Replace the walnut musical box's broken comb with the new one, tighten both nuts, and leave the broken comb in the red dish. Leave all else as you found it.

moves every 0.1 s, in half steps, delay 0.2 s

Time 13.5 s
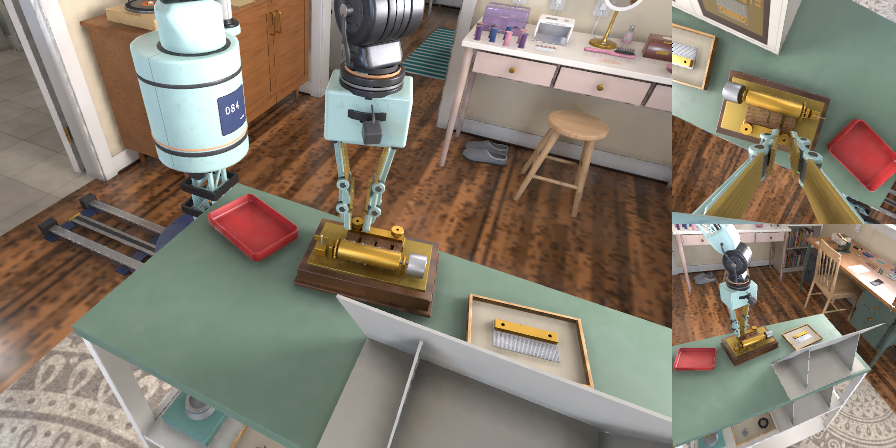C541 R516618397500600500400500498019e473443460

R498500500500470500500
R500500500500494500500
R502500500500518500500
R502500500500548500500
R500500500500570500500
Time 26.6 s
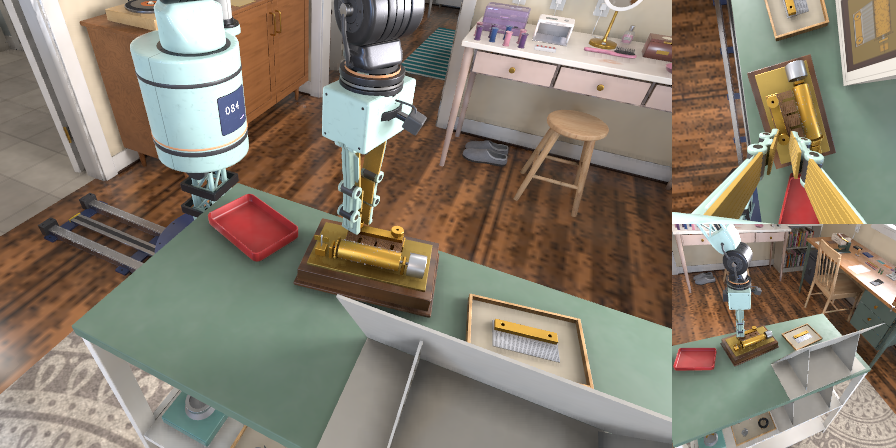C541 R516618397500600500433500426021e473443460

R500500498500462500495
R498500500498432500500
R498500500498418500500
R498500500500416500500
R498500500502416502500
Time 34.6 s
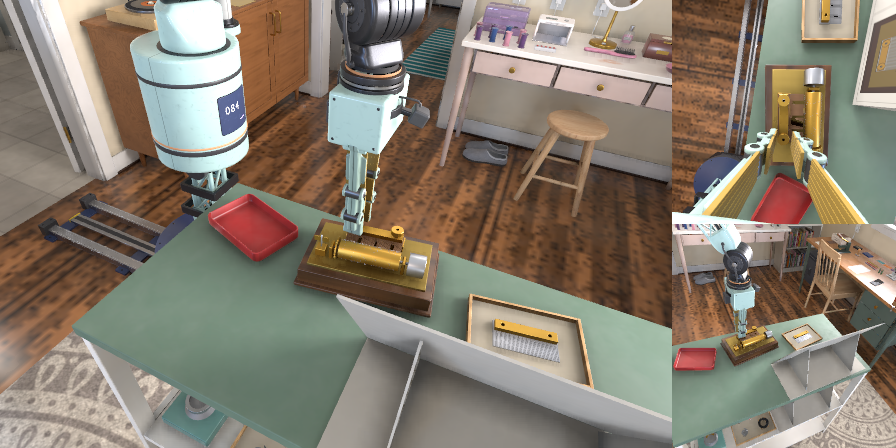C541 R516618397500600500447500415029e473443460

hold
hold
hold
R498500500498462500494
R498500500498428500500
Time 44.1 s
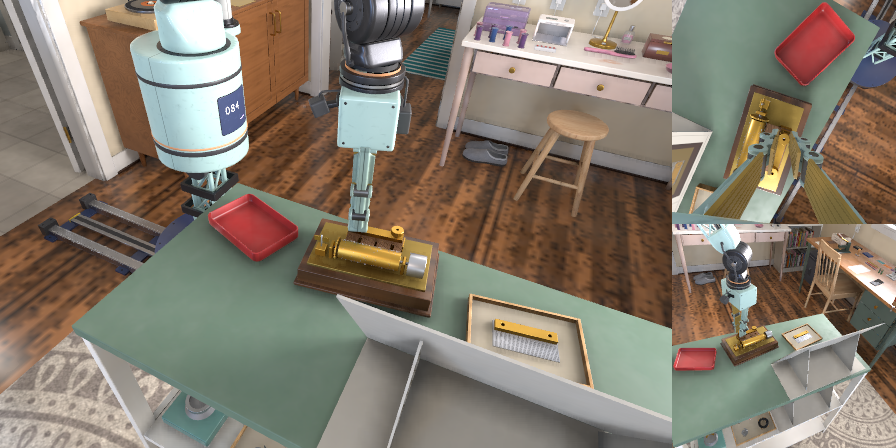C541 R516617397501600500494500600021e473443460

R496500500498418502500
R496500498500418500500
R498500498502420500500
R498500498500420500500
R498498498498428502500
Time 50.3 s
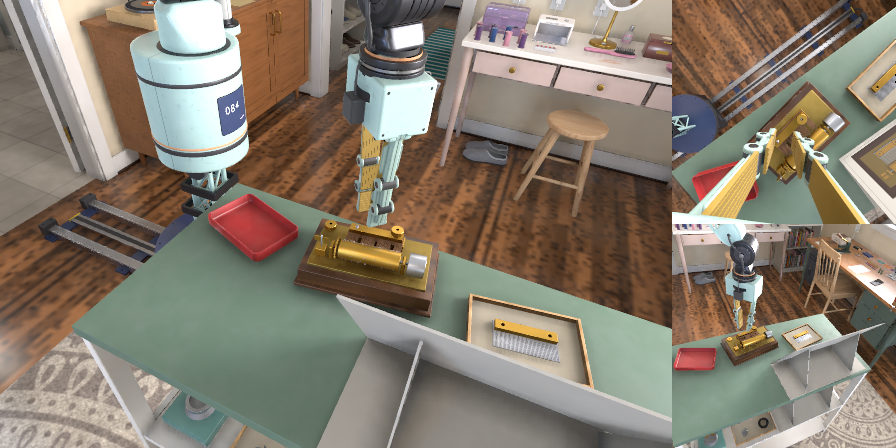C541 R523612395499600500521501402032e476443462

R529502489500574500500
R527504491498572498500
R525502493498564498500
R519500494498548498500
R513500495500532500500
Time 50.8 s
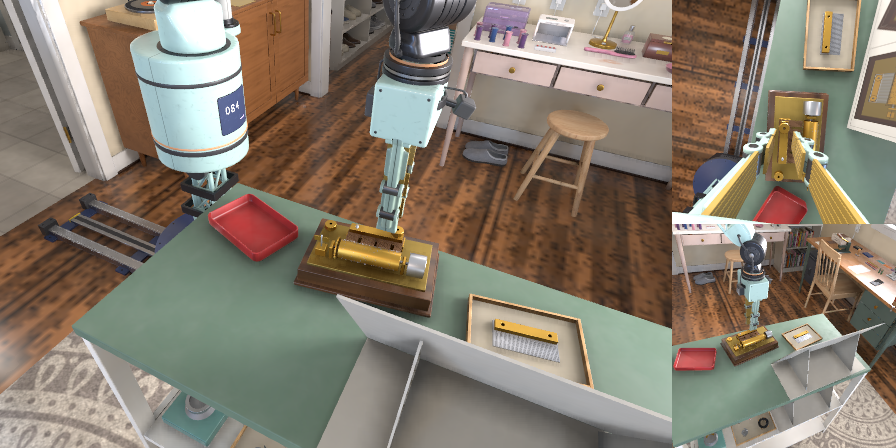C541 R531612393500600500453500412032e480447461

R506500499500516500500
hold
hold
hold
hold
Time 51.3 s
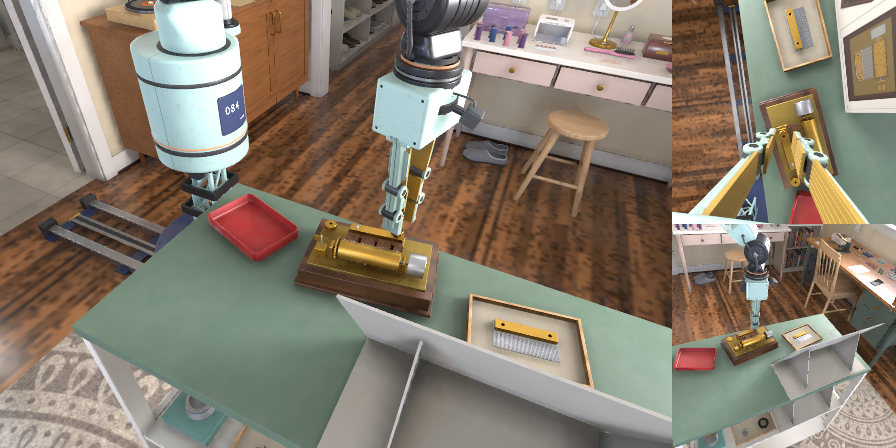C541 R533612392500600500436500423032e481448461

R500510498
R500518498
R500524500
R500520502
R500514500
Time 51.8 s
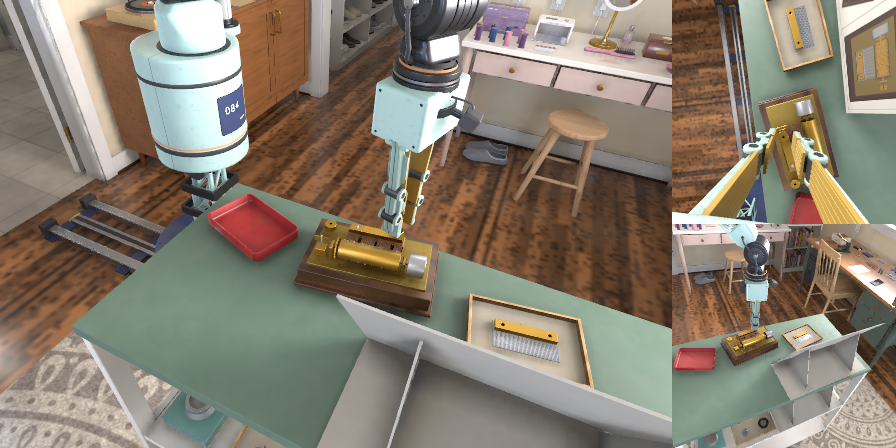C541 R533616392500600500436500423032e482450459

R500512500
hold
hold
hold
R500500500500500500481
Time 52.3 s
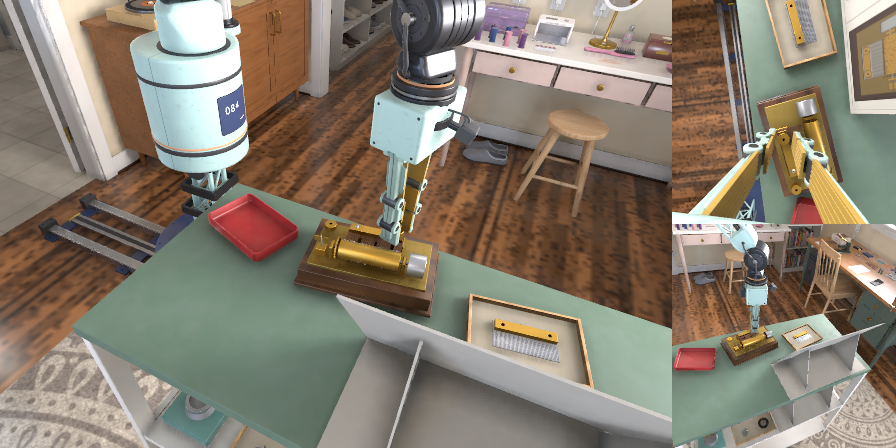C541 R533618392500600500436500423032e482451459

hold
hold
hold
R500500498
hold
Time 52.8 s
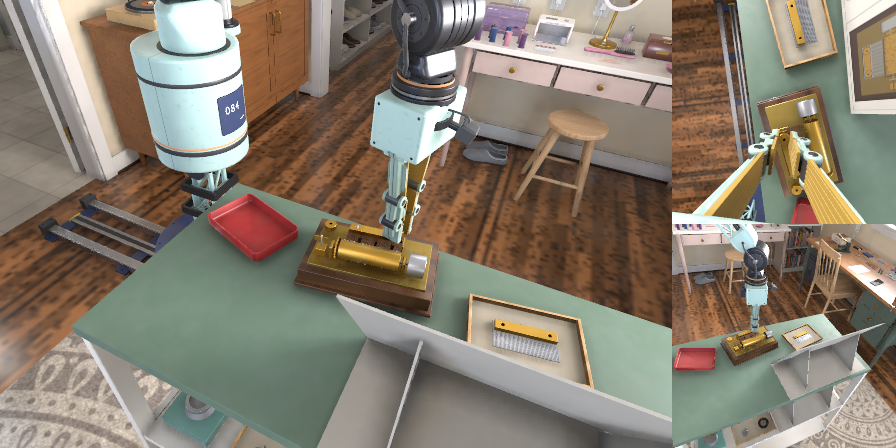C541 R533618392500600500436500423020e482451459

hold
R500500498498500500490
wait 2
R500500498500502500500
hold
R500500498500500500500
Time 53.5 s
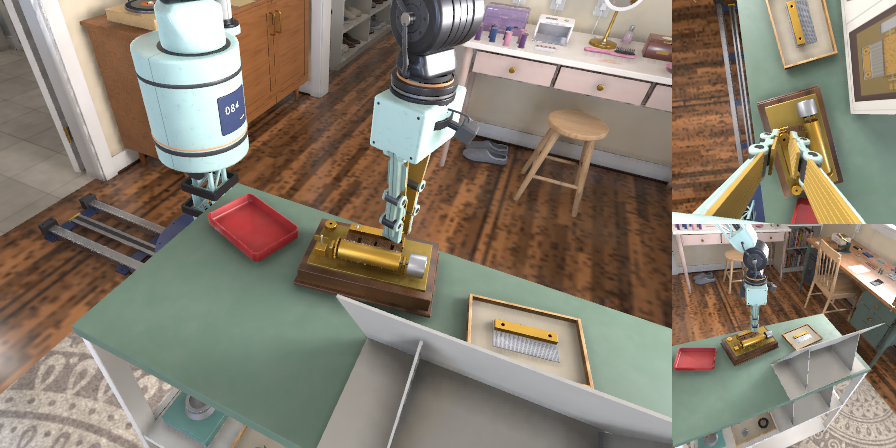C541 R533618392500600500436500423019e482451459

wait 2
R500500498500466500500
R500500498500432500500
R498500498500420500500
R498500498500420500500
R498500498500420500500
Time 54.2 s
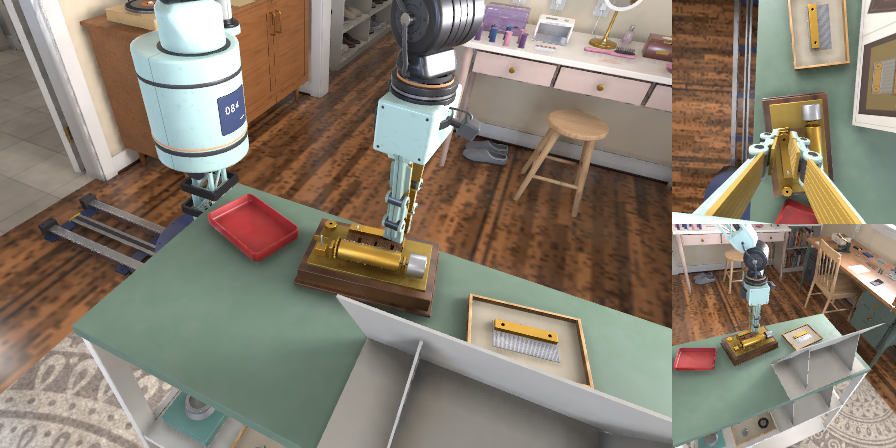C541 R533618392500600500464500407019e482451459

R500500498500420500500
R500500498500420500500
R500500498500420500500
R498500498500420500500
R498500498500420500500
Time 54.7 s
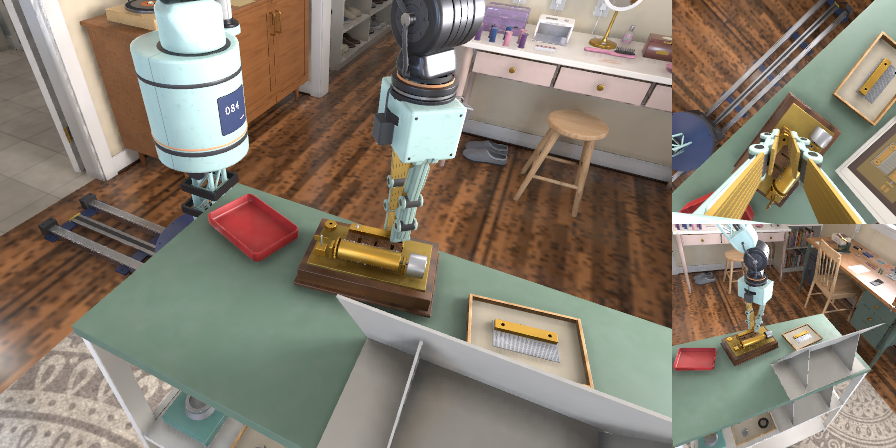C541 R533618392500600500545500410019e482451459

R500500498500420500500
R500500498500420500500
R500500498500420500500
R498500498500420500500
R498500498498420500500
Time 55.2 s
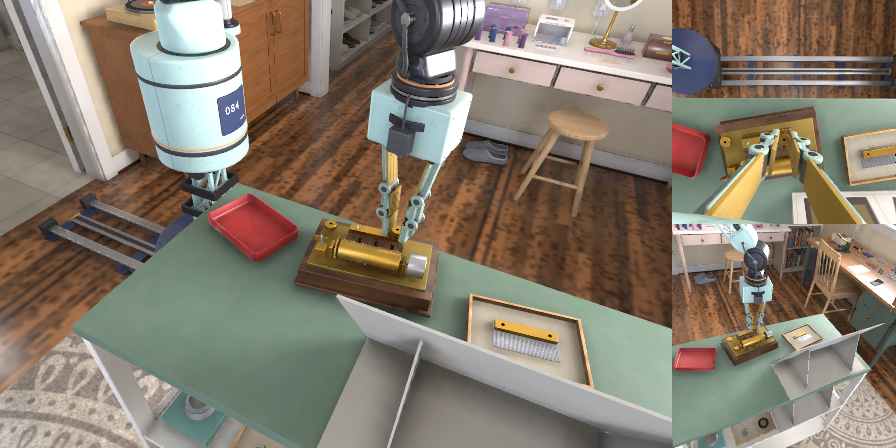C541 R533618392500600500591500458019e482451458

R500500498498420500500
R500500500500420500500
R500500500500420500500
R498500498500420500500
R498500500498420500500
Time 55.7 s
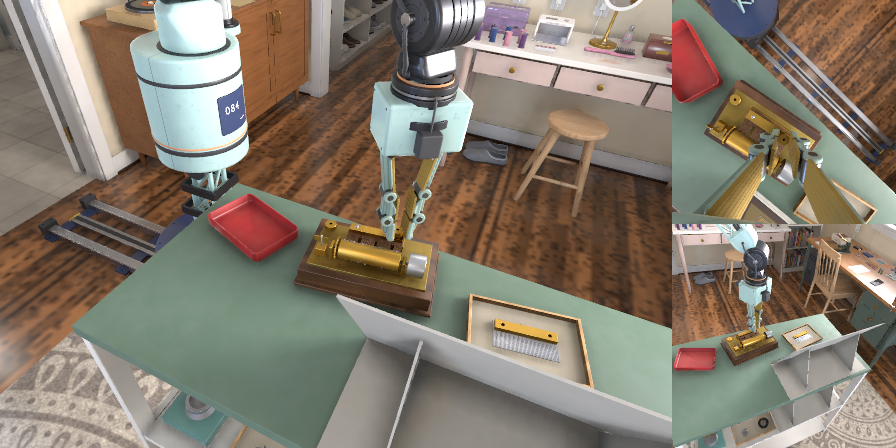C541 R533618392500600500592500539019e482451459

R500500500498420500500
R500500500500420500500
R500500498500420502500
R498500500500420502500
R498500500500420500500
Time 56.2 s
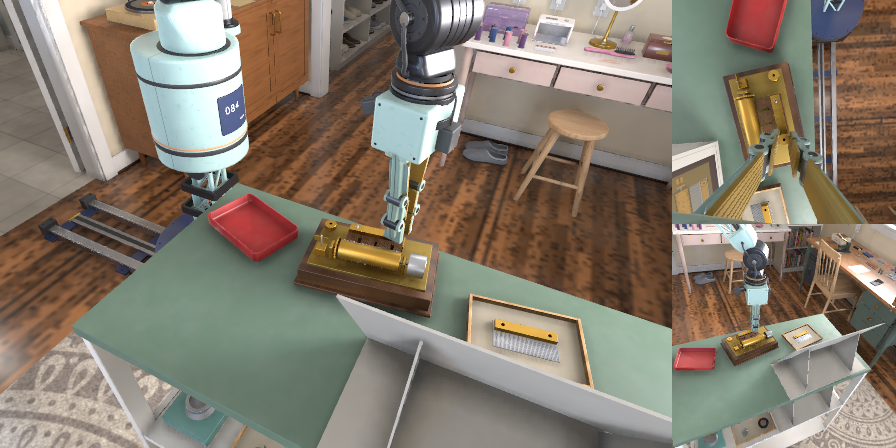C541 R534618392500600500547499589019e482451459

R498500500500420500500
R498500500498420500500
R498500500498422500500
R498500500500422500500
R498500500500420502500
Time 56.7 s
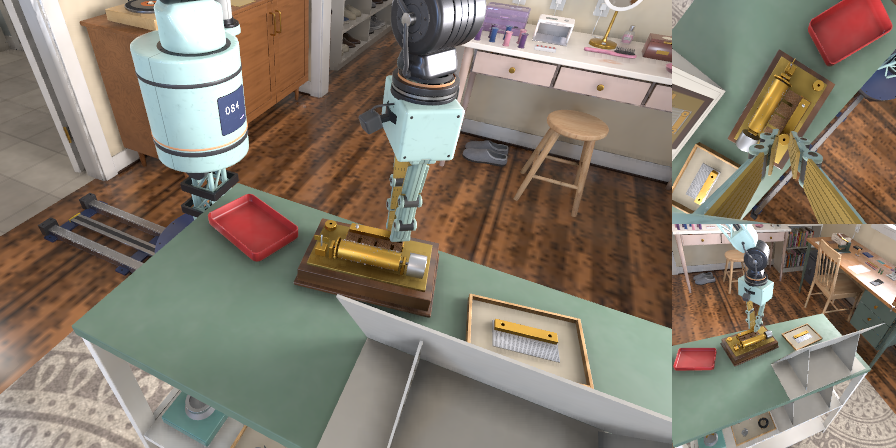C541 R534618392501600500466500594019e482451459

R498500500500420502500
R498500500500420500500
R498500500500420500500
R498500500498420500500
R498500500498422502500
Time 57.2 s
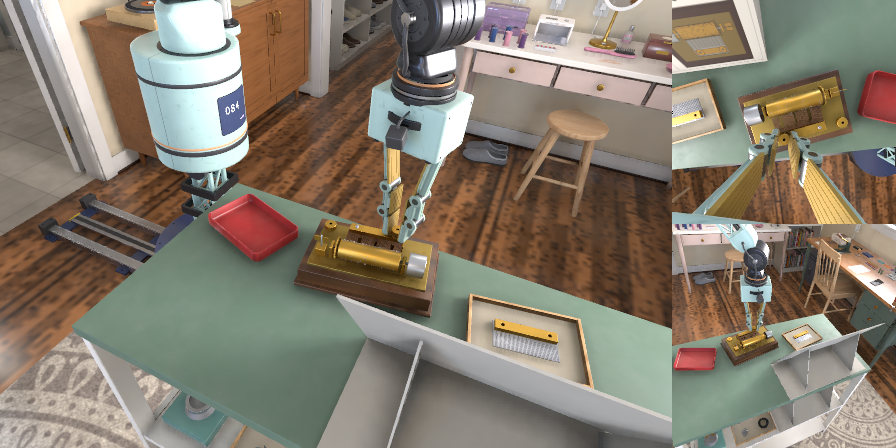C541 R533618392501600501410500544019e482451459

R498500500500422502500
R498500500500420500500
R498500500500426500510
R498500500500448500500
R498500500500472500500
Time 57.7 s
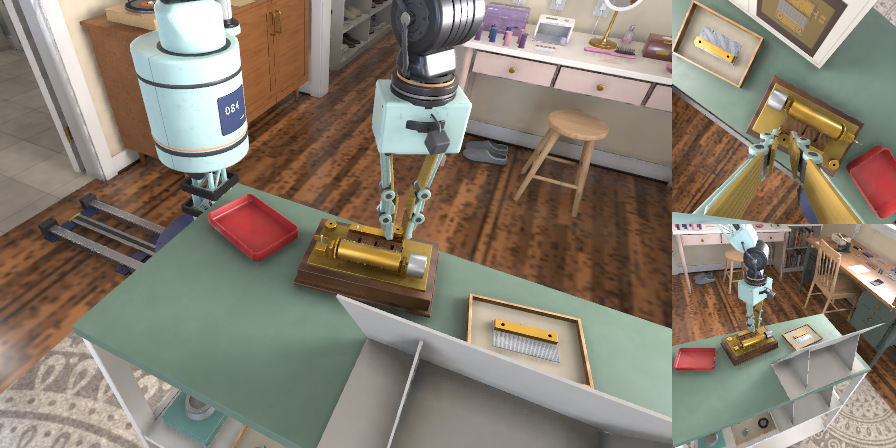C541 R533618392500600500402500478019e482450459

R500500500500494500500
R502500500500516500500
R500500500500546502500
R500500500500570500500
R502500500500580500500
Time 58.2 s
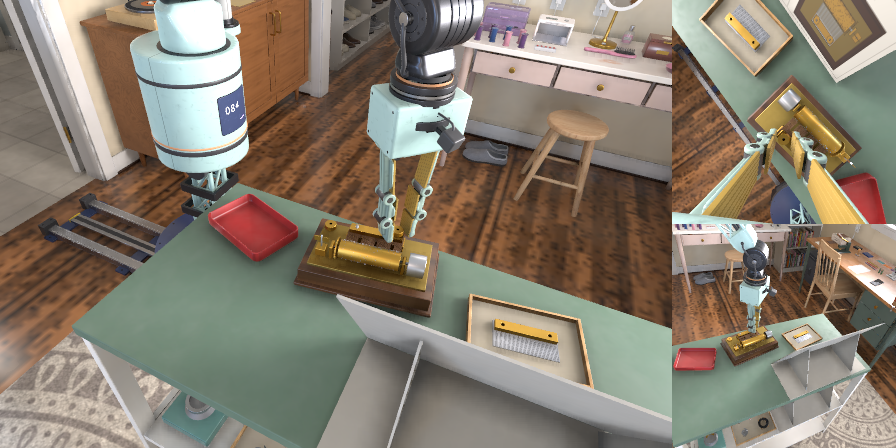C541 R533618392500600500405500470030e482451459

R500500498500582500500
R500500500500582500500
R500500500500580500500
R500498500500580500500
R500500500500580500500
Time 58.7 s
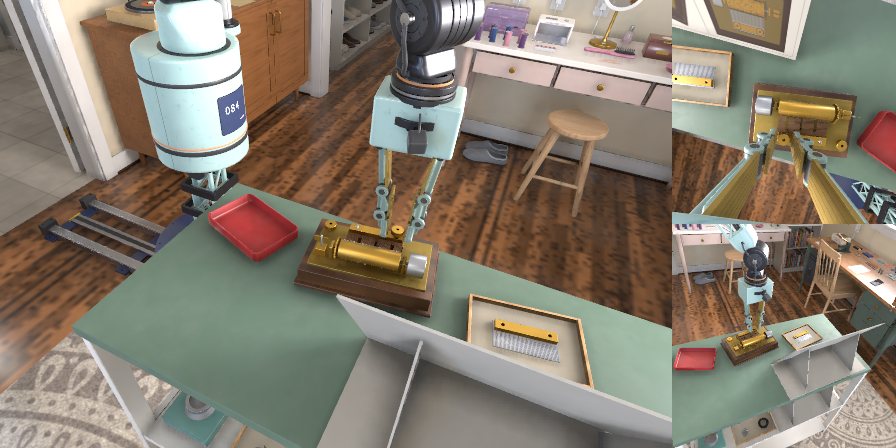C541 R533618392500600500410500543030e482451459

R500500500500580500500
R500500500500580500500
R500500500500580500500
R500500500500578500500
R500500500500580500500
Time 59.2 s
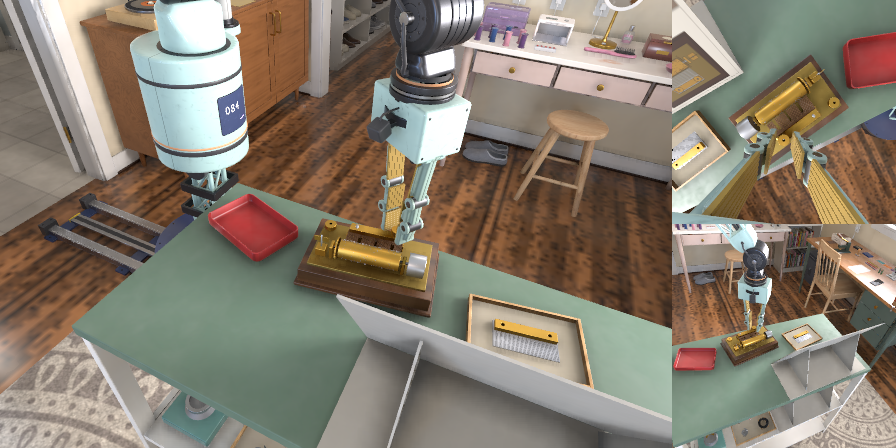C541 R533618392500600500465500594030e482450459

R500500500500580500500
R500500500500580500500
R500500500502580500500
R500500500502580500500
R500500498500580500500
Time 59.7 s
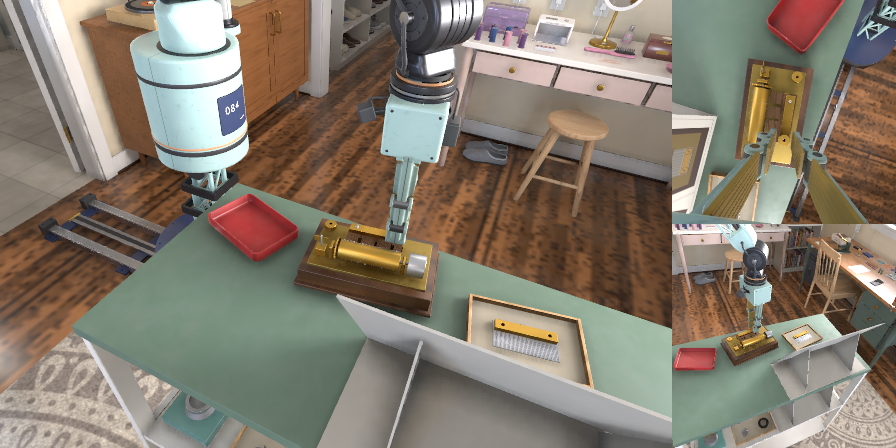C541 R533618392500600500540500592030e482450459

R500500500500580500500
R500500500500580500500
R500500500500580500500
R500500500500578500500
R500500500500580500500
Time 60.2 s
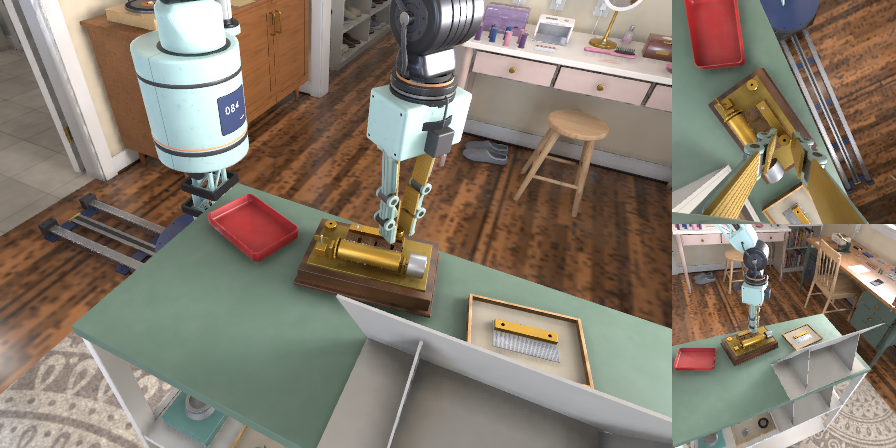C541 R533618392500600500592500539030e482451459

R500500500500580500500
R500500500500580500500
R500500500500580500500
R500500500500580500500
R500500500500580500500
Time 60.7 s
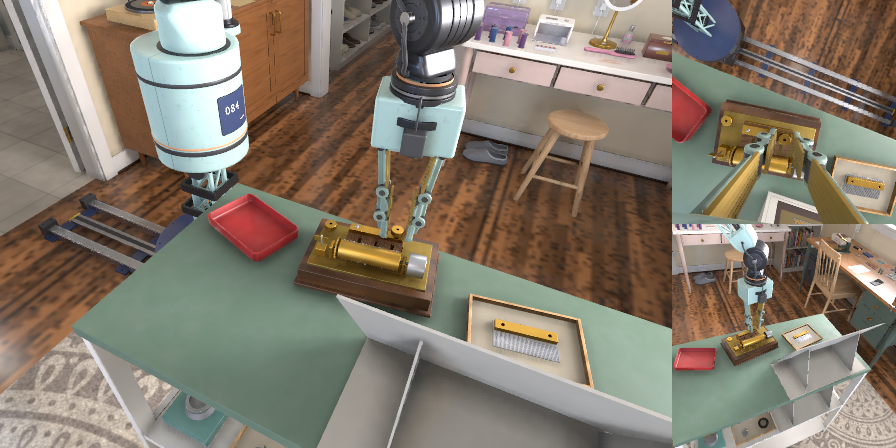C541 R533618392500600500593500464030e482450459

R500500500500580500500
R500500500500580500500
R500500500500580500500
R500500500500578500500
R500500500500580500500
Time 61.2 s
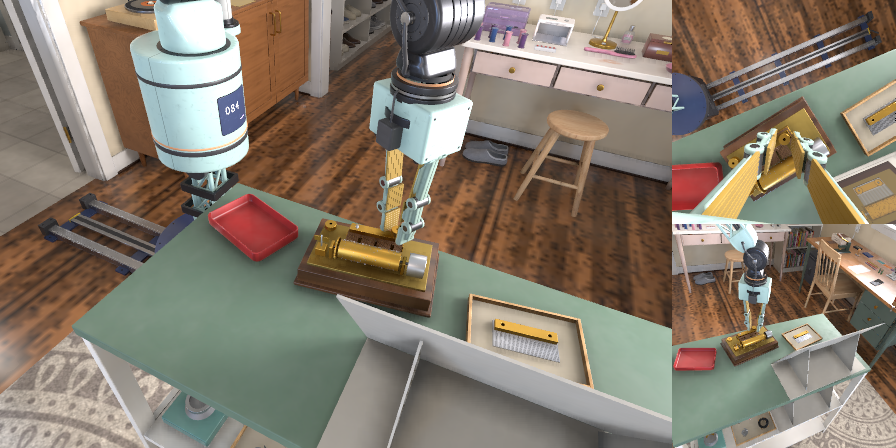C541 R533618392500600500543500410030e482451459

R500500500500580500500
R500500500500580500500
R500500500500580500500
R500500500500580500500
R500500498500562500488
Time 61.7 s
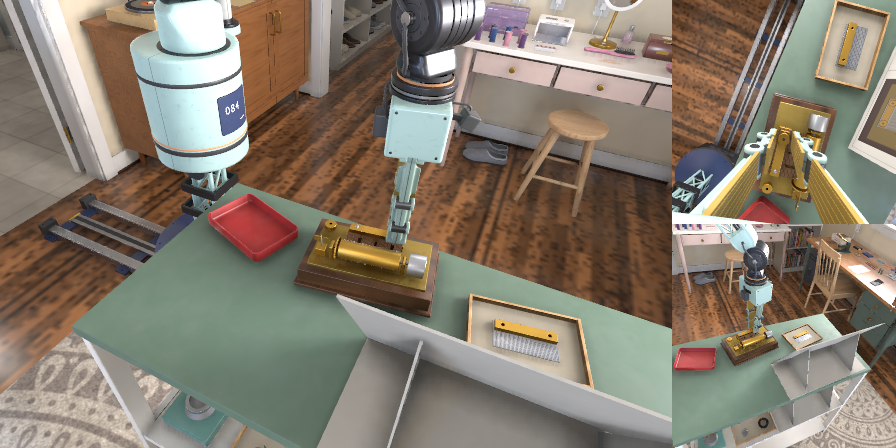C541 R533618392500600500469500405030e482451459

R500500498500528500500
hold
hold
R502500502500498500500
hold
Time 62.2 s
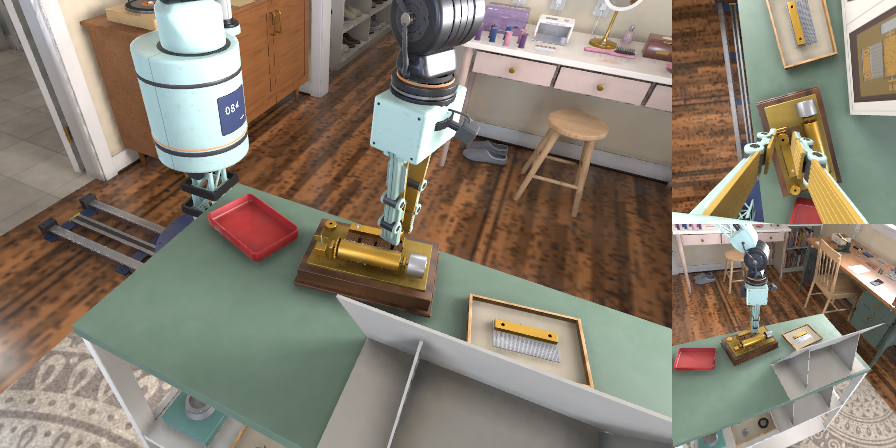C541 R533618392500600500438500422025e482451459

hold
hold
R498500498500500500495
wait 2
R500500500498466500500
R500500500498430500500
R498500500500416500500
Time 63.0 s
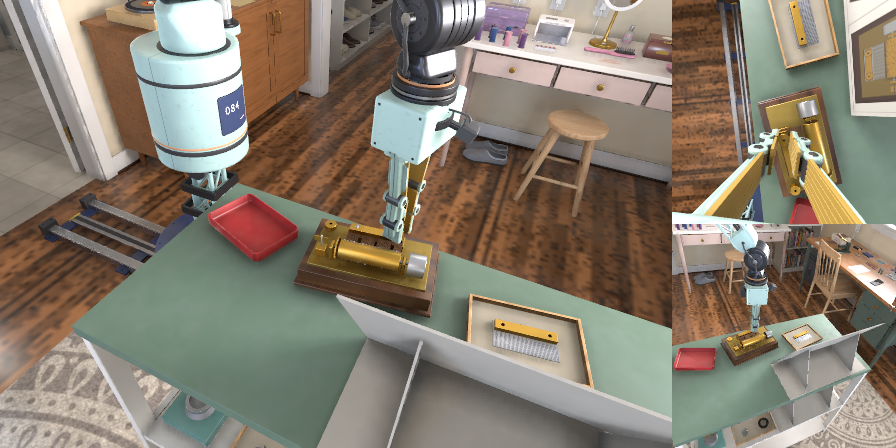C541 R533618392500600500446500416021e482451459

R498498498500418500500
R498498498500418500500
R498498500500418502500
R498498500500418502500
R498498500500418502500
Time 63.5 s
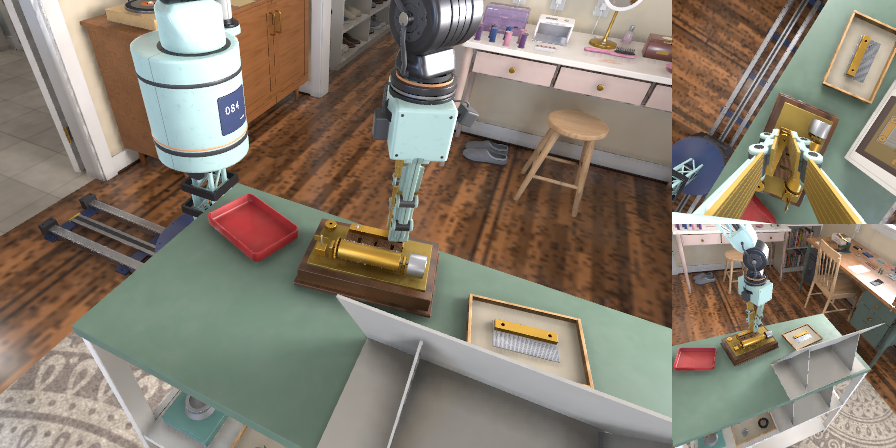C541 R533618392501600500514500401020e482451459

R498498498500420500500
R498500500500422500500
R498500498500420500500
R498498500498418502500
R498498500498418500500
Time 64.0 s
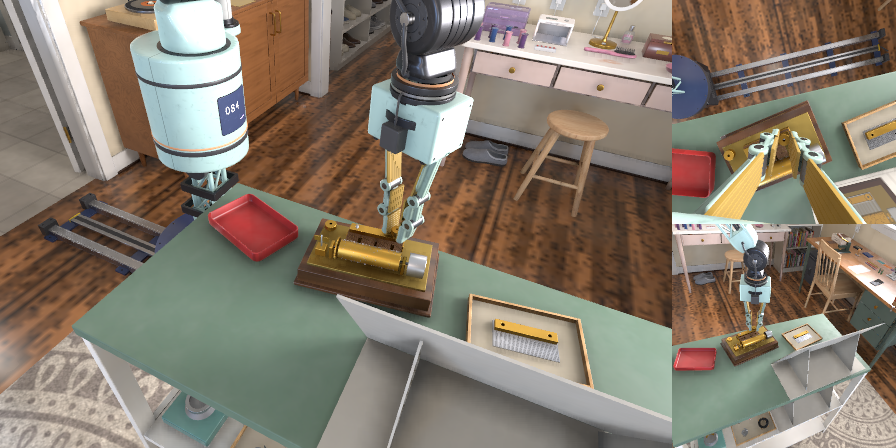C541 R533618392500600500579500438020e482451459

R498498500500418500500
R498500498502418502500
R498500498500418502500
R498500500498418500500
R498500500498418500500
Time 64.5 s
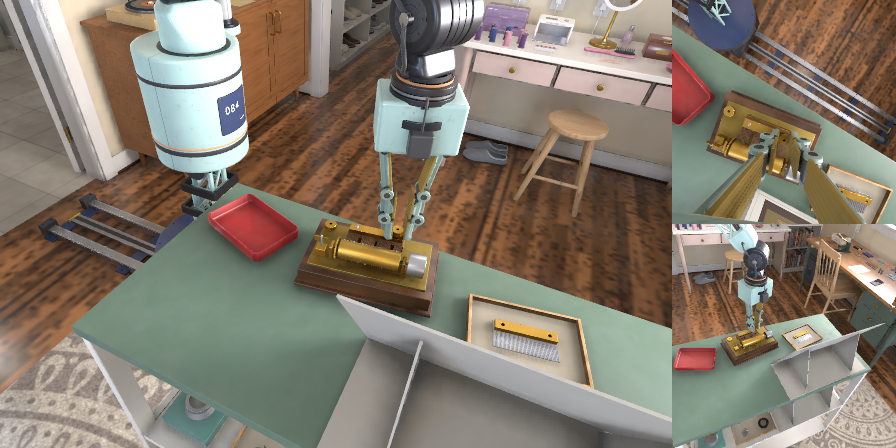C541 R533618392500600501599500512020e482451458

R498500500500418500500
R498500500500418502500
R498500498500418502500
R498500500498418502500
R498500500500418500500
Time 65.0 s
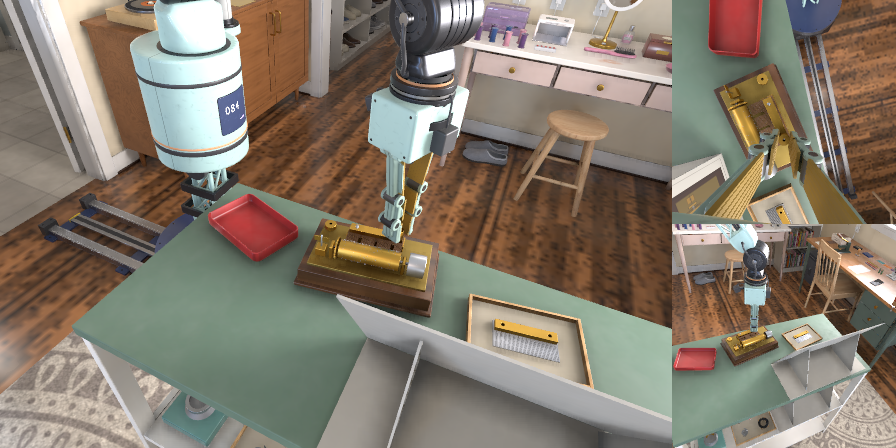C541 R533618392500600500556500583020e482451459

R498500500500418500500
R498500498500418502500
R498500500498418502500
R498500500500420500500
R498500500500420500500
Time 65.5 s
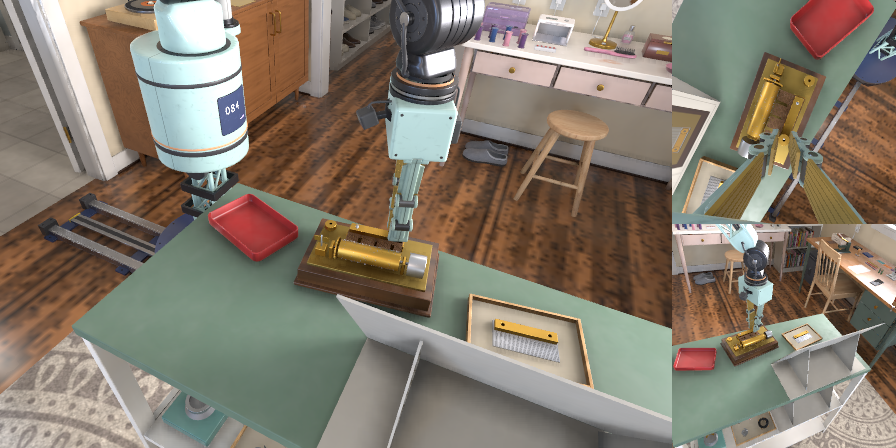C541 R533618392500600500488500599020e482451459

R498500498500420500500
R498500500498420502500
R498500500498420500500
R500500500500418500500
R498500498500418500500
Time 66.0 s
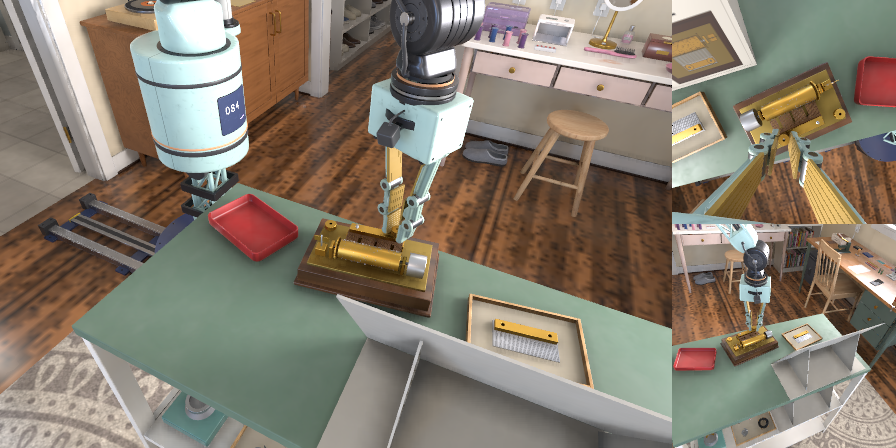C541 R533618392500600500423500564020e482450459

R498500500500418502500
R498500500498418502500
R498500500500418500500
R498500500500428500510
R498500500500450500509
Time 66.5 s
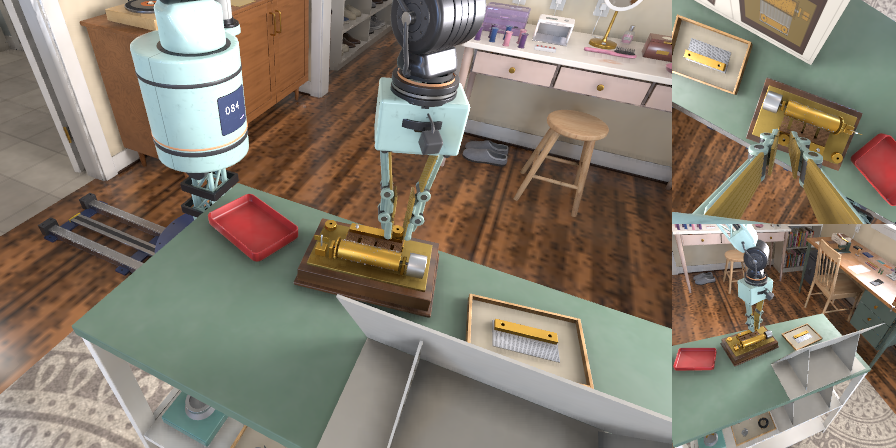C541 R533618392500600500400500491020e482451459

R498500500500476500500
R500500498500498500500
R502498500500524500500
R502500500500554500500
R500500500500574500500
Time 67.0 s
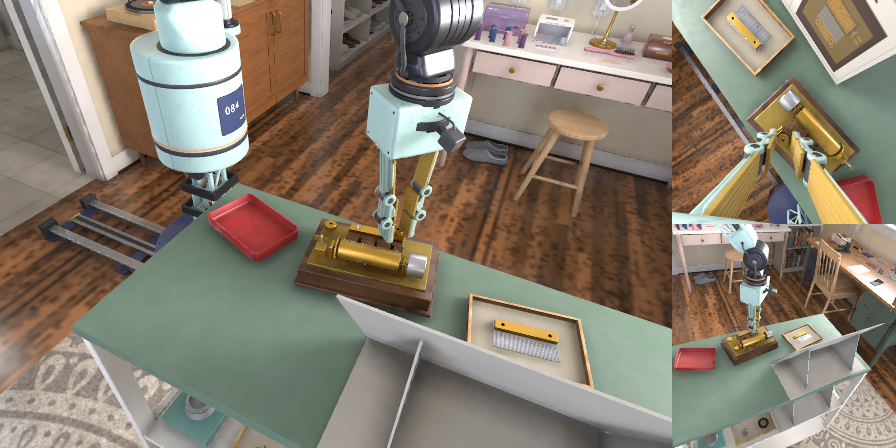C541 R533618392500600500407500463029e482450459

R500500500500580500500
R500500500500580500500
R500500500500580500500
R500500500500580500500
R500500500500580500500
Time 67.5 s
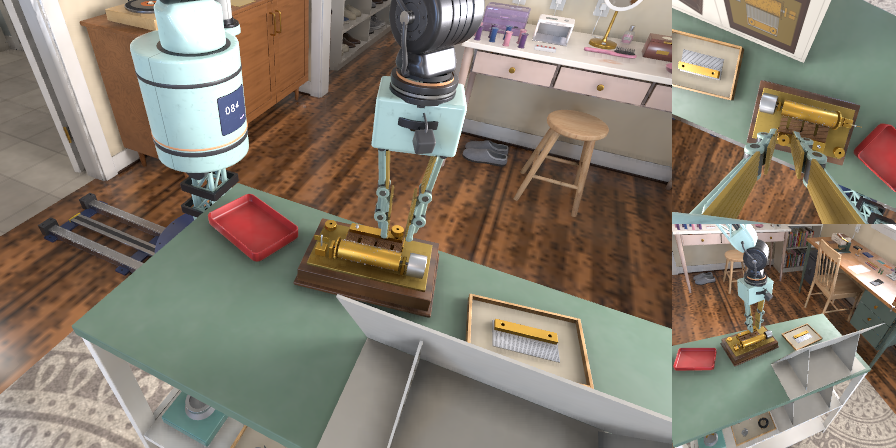C541 R533618392500600500405500532029e482450459

R500500500500580500500
R500500500500580500500
R500500500500580500500
R500500500500580500500
R500500500500580500500
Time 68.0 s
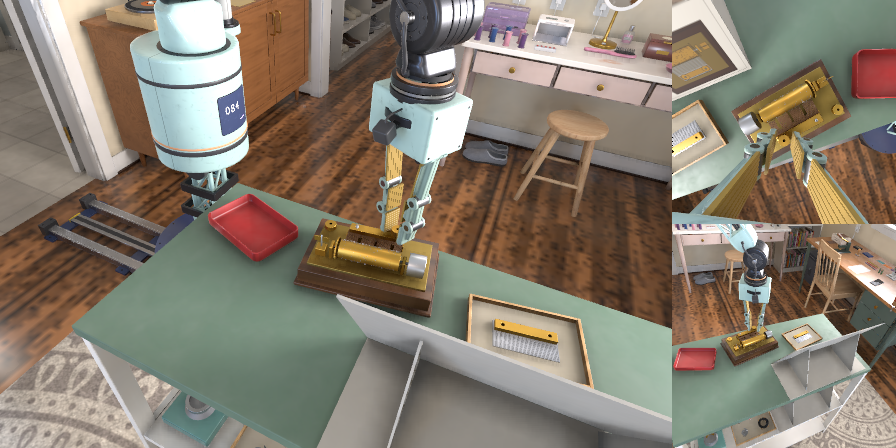C541 R533618392500600500454500589029e482450459

R500500500500580500500
R500500500500580500500
R500500500502580500500
R500500500500580500500
R500500500500580500500
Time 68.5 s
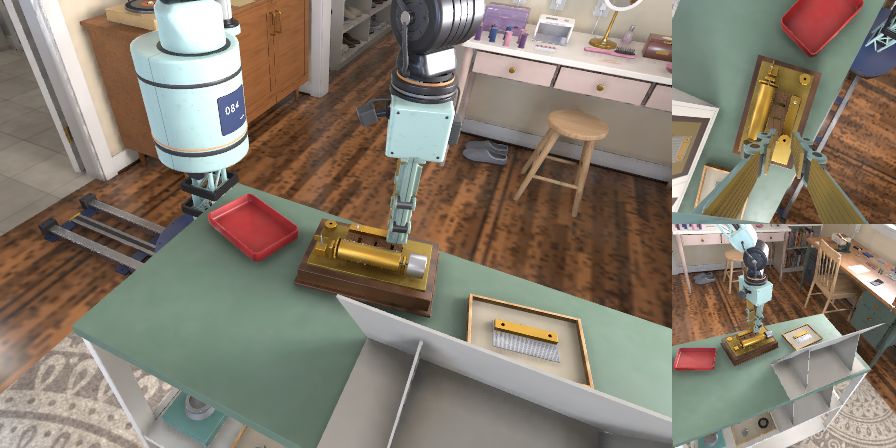C541 R533618392500600500528500596029e482450459

R500500502500580500500
R500500500500580500500
R500500500500580500500
R500500500500580500500
R500500498500580500500
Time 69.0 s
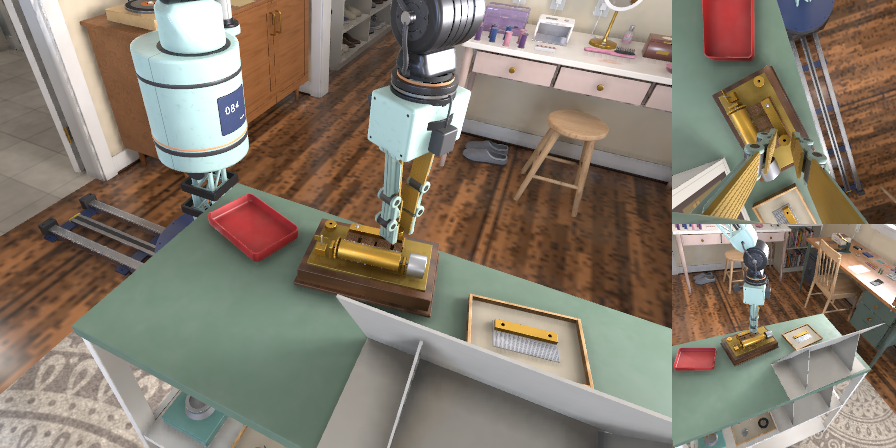C541 R533618392500600500587500550029e482450459

R500500498500580500500
R500500500500580500500
R500500500500578500500
R500500500500580500500
R500500500500580500500
